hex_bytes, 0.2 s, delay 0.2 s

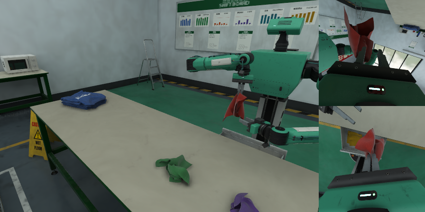R 497 344 1072, 1 100 1, -93 0 36, 3. L 491 463 941, -36 5 93, -93 1 -36, 36. Base. Camera 1459, 0 37 93, 100 0 0

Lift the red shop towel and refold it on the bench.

800800800800800800F33800800800800800800AB8800800800
